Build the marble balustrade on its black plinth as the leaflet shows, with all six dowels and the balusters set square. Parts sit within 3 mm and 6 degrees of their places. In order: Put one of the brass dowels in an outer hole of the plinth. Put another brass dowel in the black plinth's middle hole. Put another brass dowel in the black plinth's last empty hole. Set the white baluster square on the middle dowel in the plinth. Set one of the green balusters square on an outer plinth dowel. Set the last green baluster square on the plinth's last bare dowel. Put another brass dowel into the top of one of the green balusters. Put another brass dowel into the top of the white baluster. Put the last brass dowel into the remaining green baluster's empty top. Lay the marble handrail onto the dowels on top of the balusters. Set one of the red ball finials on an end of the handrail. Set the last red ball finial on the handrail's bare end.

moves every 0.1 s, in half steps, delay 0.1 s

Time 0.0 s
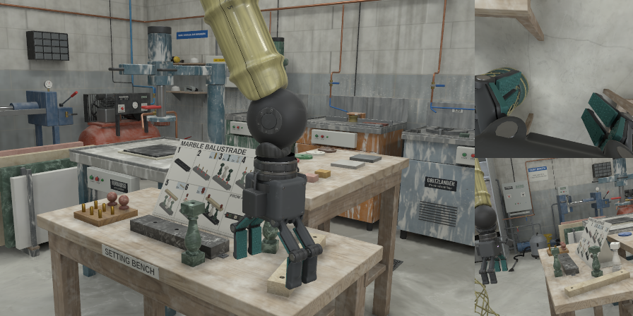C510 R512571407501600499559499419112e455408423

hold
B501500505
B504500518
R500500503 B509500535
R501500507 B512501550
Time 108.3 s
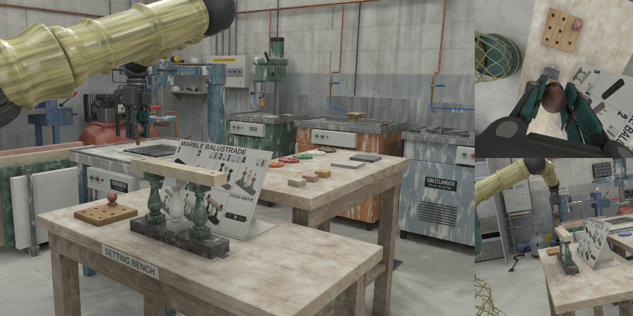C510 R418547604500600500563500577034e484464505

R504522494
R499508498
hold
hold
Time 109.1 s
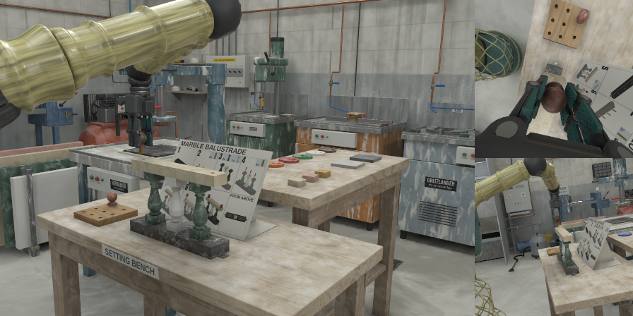C510 R421553601500600500563500577034e486465503

R508520494
R500524500e504516505
R497526499e504518505
R499524498e502512504
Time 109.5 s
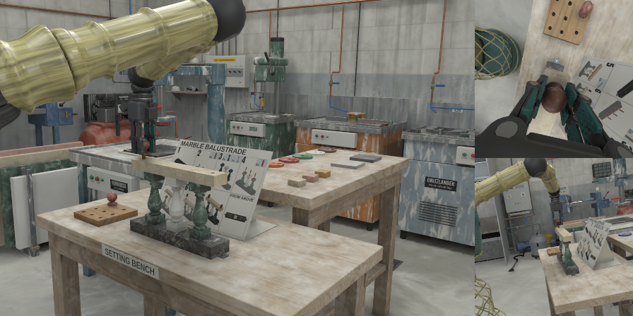C510 R422558600500600500563500577034e488468503

R500520500e500510504
R498510501e501506502
hold
R500508500500500500500
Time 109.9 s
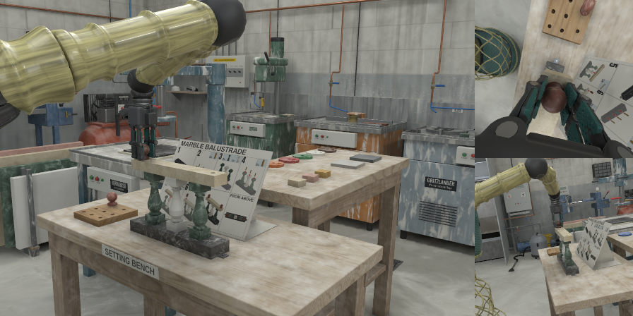C510 R422561600501600501563499577034e487469504

hold
R500500500
hold
hold
hold
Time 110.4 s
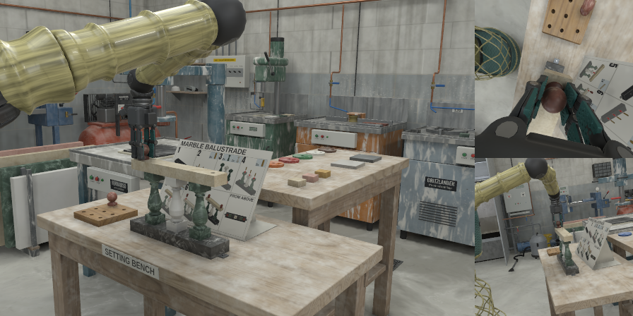C510 R422561600501600501563499577034e487468504

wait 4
R500498500500500500520
R500500500
hold
hold
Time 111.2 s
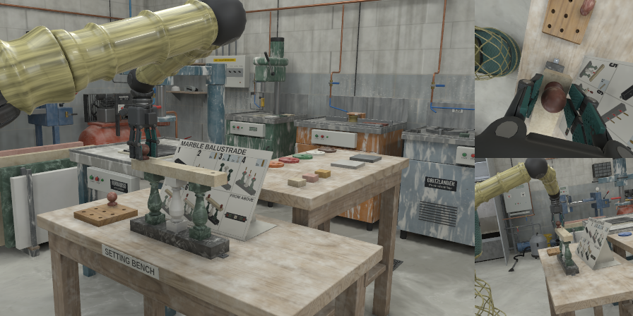C510 R423561600501600501563499577054e487468503

hold
R498486501
R498464501
R498444501e498476490
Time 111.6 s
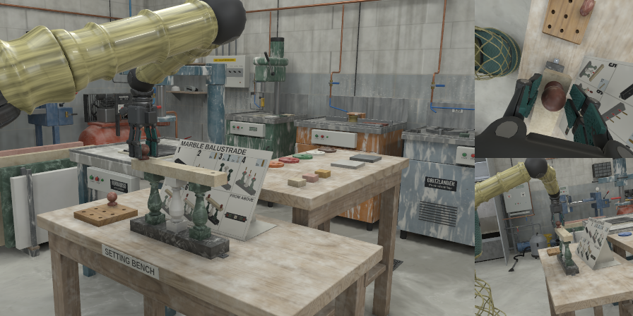C510 R423557600501600501563499577054e487466503

R495436504e496476491
R481440521e481476511
R459450546e458480538
R440476568e443498560
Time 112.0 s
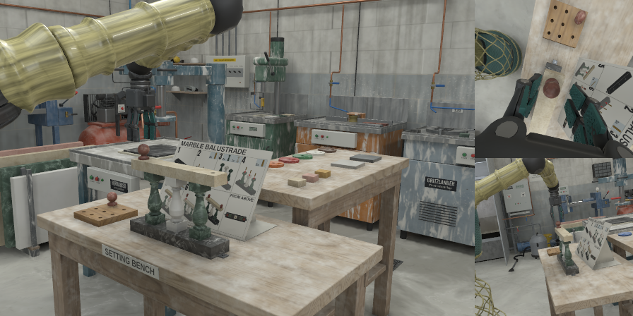C510 R417543607501600501563499577054e483461506

R434508577e436516572
R435534577e435530575
R440550572e436538572
R440562568e436546568
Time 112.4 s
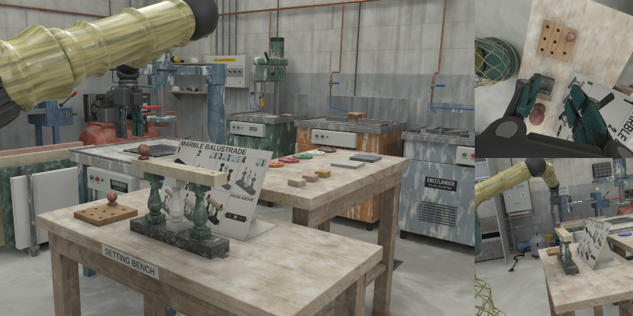C510 R403551623501600500563500577054e468467522

R443570564e438550562
R448576560501500502500e439558560
R452580559e438558554
R454586555e439562549
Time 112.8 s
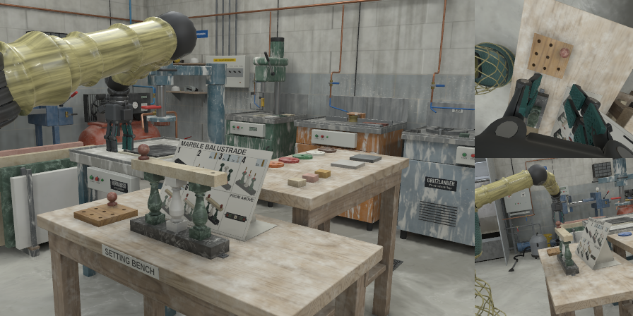C510 R391568636500600499563501577054e454479535

R457588552e440568546
R461592546e444568538
R467596539e446570535
R475592528e455564527
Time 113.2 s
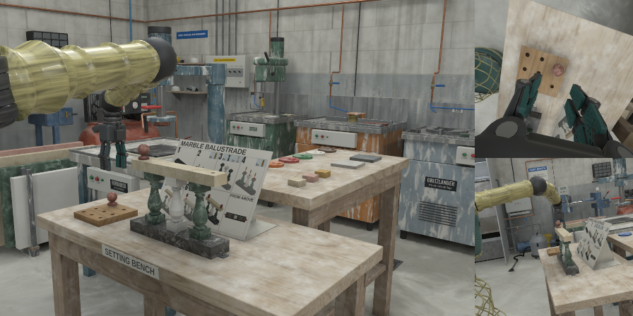C510 R384585645500600499563501577054e441494544

R486584517502500499500e467556519
R495562509e483542510
R499538503
R500518500
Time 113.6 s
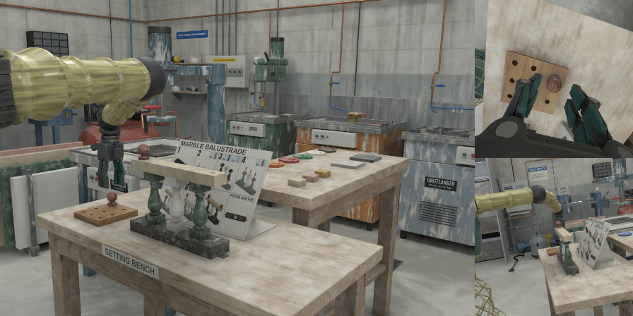C510 R382599647500600499563501577054e436503546

hold
hold
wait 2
R502502499
R502520499
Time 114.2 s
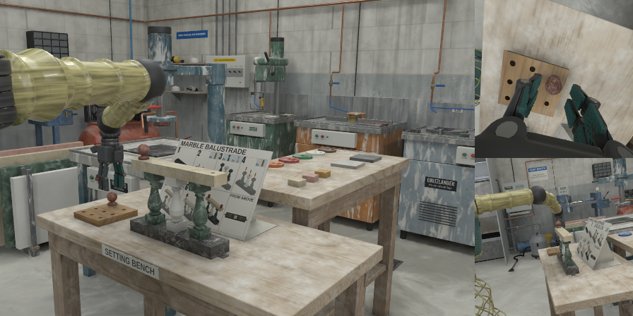C510 R382599647500600500563500577054e436504546

R502538499
R499548498
R499548498e495536502
R497540499
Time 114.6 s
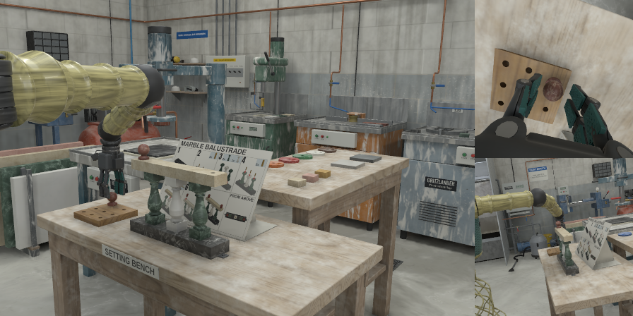C510 R382610647500600500563500577054e435510547

R500528500
R500516500
R500508500500500500460
R500502500500500500460
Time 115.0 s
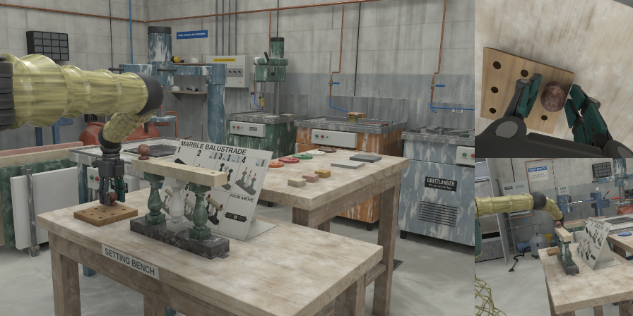C510 R382613647500600500563500577054e434513547

R500502500500500500460
R499500498500500500460
R499500498500500500490
R500500500500500500490
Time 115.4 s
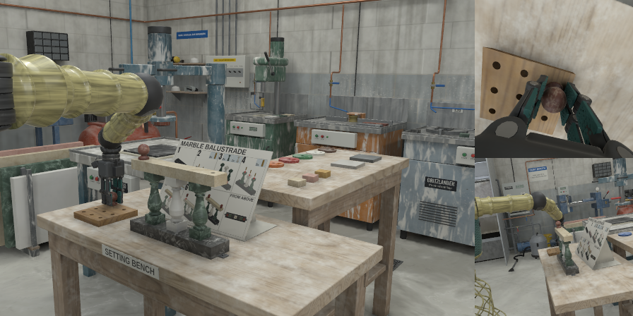C510 R382613647500600500563500577034e434512547

R500500500500500500490
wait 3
R502476499
R505446498
R521422493e534450487
R538414483e548442481
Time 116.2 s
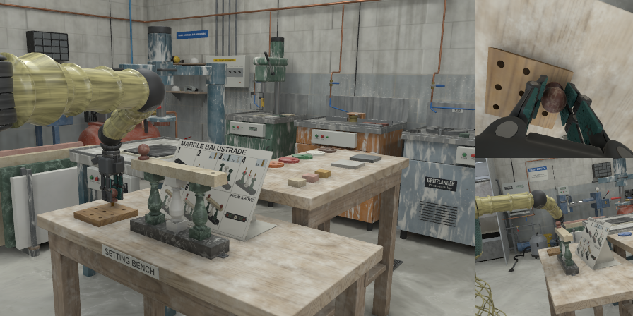C510 R383606647500600500563500577034e438506546

R558416479e563440470
R568424472e568446466
R575428467e570446460
R577432462e572450455
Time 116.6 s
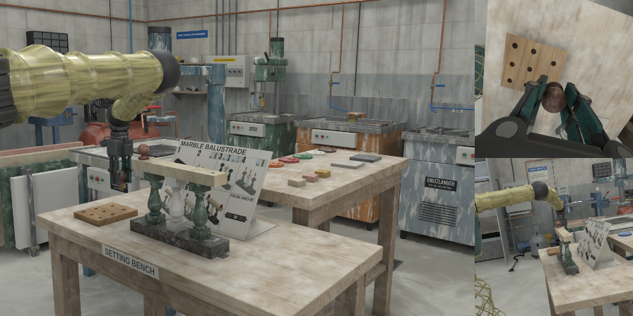C510 R396589642500600500563500577034e452493538

R578438459e570452451
R579440456e568456450
R579444452e568460446
R580446449e568464441
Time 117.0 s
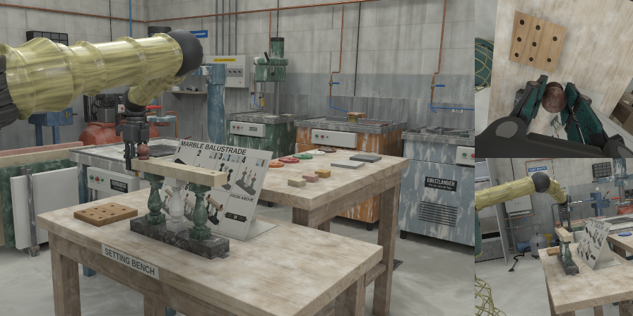C510 R413575633500600501563500577034e467483527

R580448447e565462439
R578450444e563464435
R576452440e561466431
R575454436e560470428
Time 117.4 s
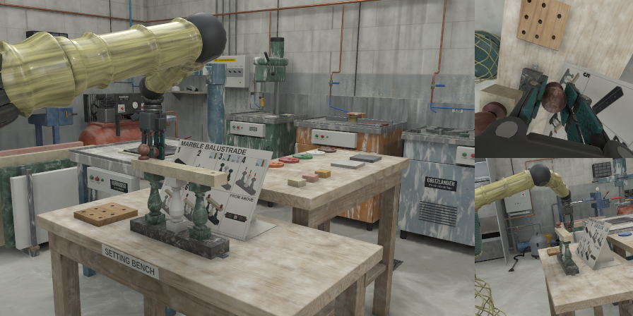C510 R430564621500600501563500577034e481475513

R572454431e556470425
R569456428e555470421
R565458425e553472417
R565462423e551478416
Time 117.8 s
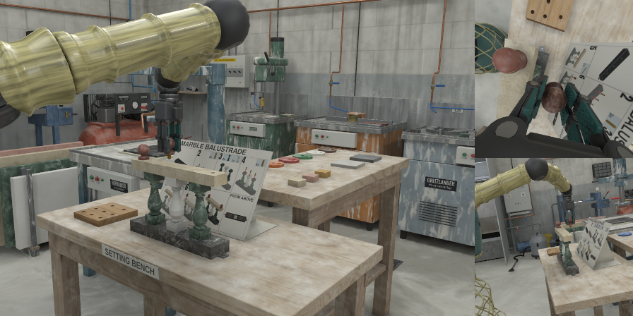C510 R447553604500600501563500577034e494468495

R563466420e547482414
R561468416e545486410
R559470415e542486407
R556472414e539488404
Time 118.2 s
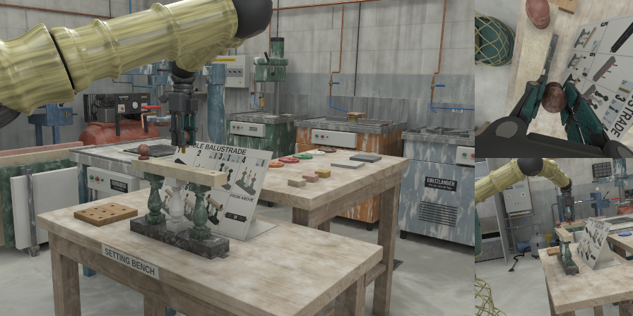C510 R459547588500600501564500577034e504465475

R554478410e537494401
R553484407e534500400
R550494406e532506400
R545508410e529514406
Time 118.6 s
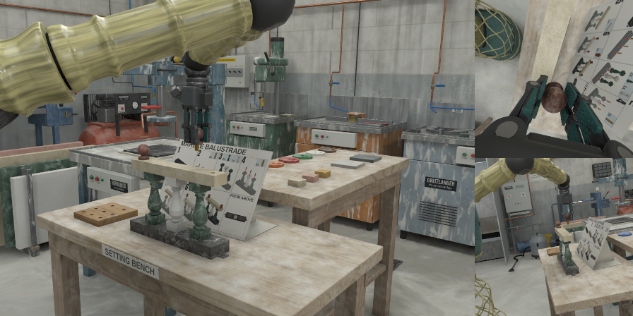C510 R471543569500600501564499577034e511465453

R535526430
R521540454
R510536478
R501524493
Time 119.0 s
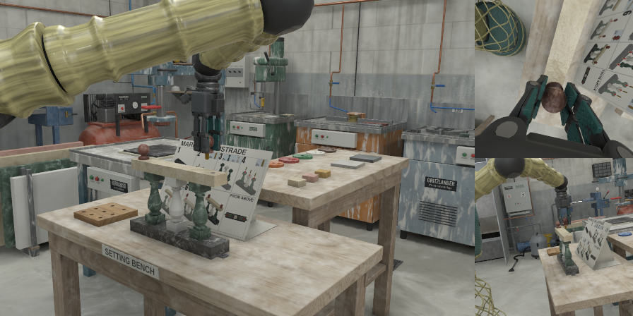C510 R478549555500600500564500577034e515468443

hold
R498502501
hold
hold
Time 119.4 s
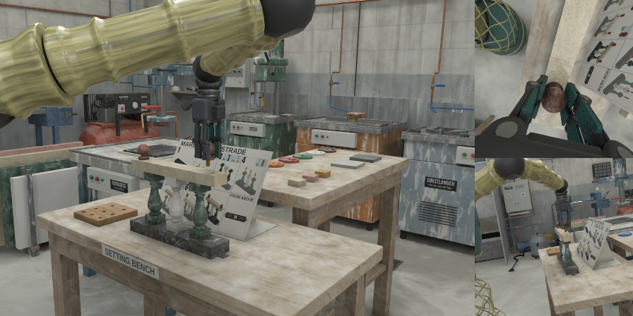C510 R478551555500600500564500577034e515469443

R511506491502500499500
R521516484
R518520486502500499500e507518482
R508520494
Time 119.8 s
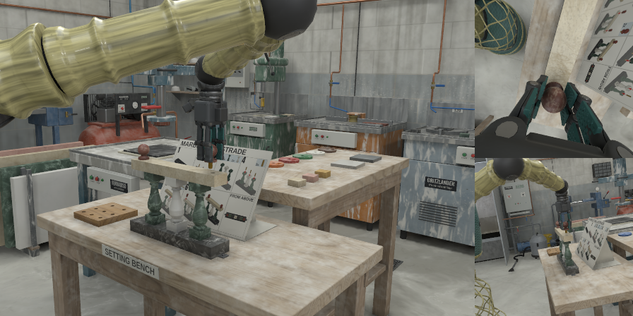C510 R481554553500600501563499577034e516471440

R500524500
R496526502
R498526501
R500518500
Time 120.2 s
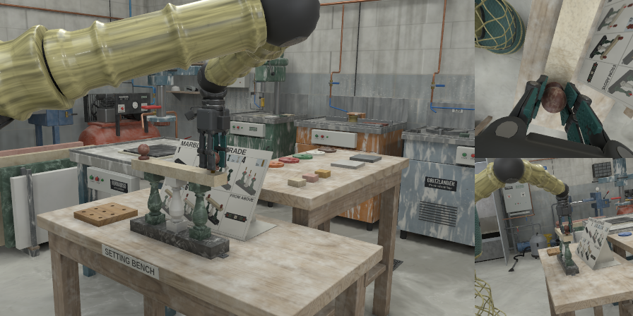C510 R481559553501600501563499577034e516473441

R500510500
hold
hold
R500500500
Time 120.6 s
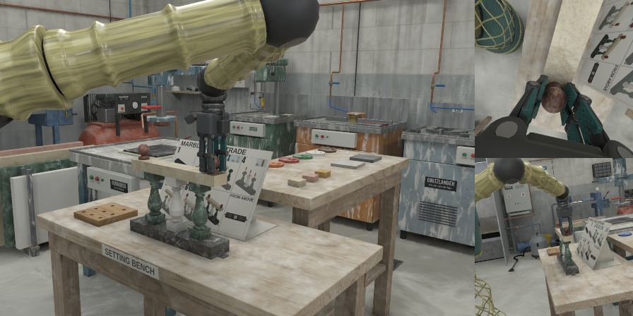C510 R481560553501600501563499577034e516473441

hold
hold
hold
R498498501
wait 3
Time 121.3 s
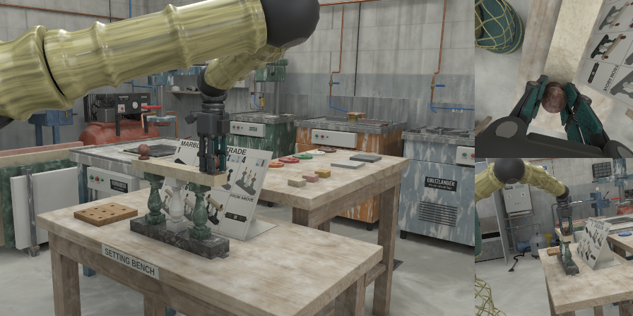C510 R481560553501600501563499577034e516473441

R500500500500500500520
hold
hold
hold
R498494501
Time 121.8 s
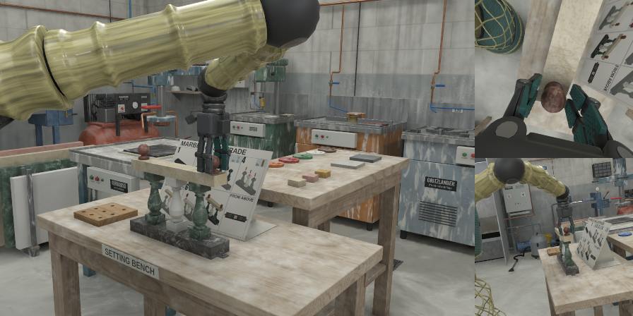C510 R481560553501600501563499577054e516473441

R498474501
R497452499
R496432495e495478485
R489422490e495474478
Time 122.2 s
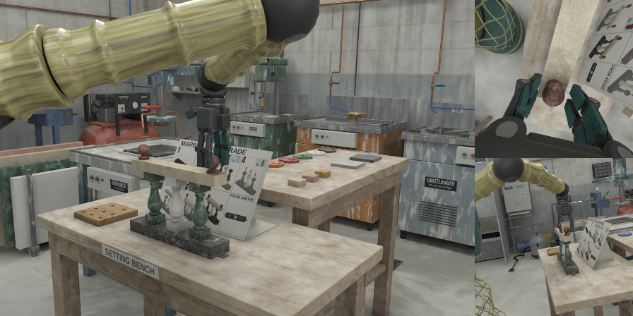C510 R481553552501600501563499577054e516469438

R475424474e496474467
R464430459e496476460
R466446458
R473464468
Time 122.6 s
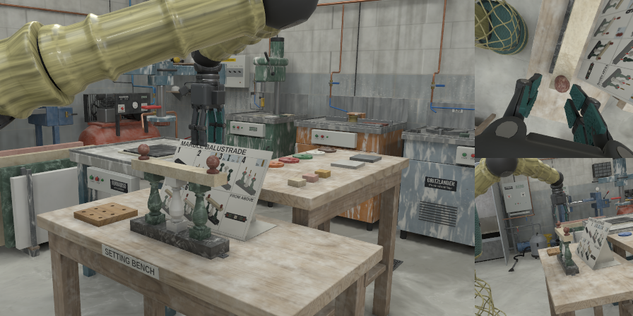C510 R476537546501600501564498577054e514464431

R485482487
hold
hold
hold
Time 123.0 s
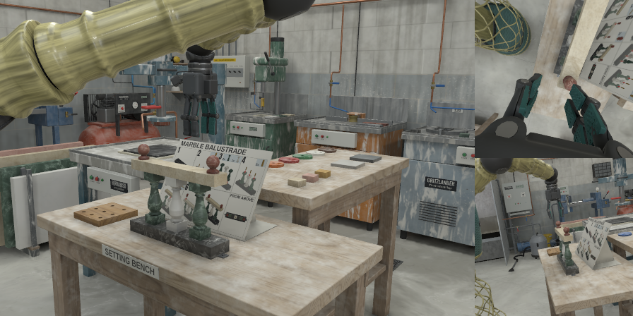C510 R473534543501600501564499577054e514463430

R499500498
hold
hold
hold
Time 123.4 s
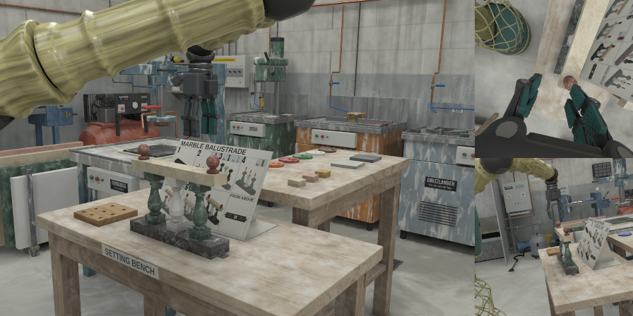C510 R473534543501600501564499577054e514463430

hold
hold
hold
hold
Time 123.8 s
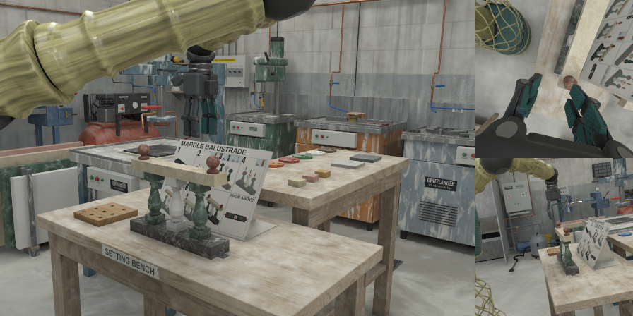C510 R473534543501600501564499577054e514463430

hold
hold
hold
hold
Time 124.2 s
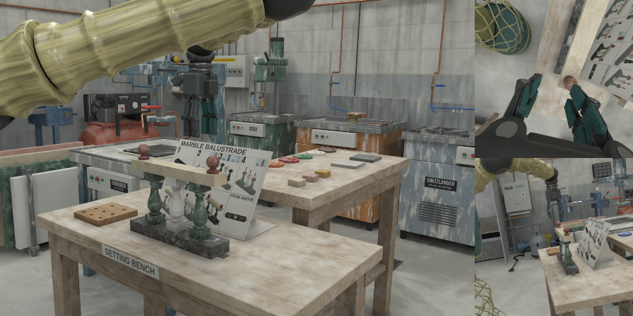C510 R473534543501600501564499577054e514463430

done
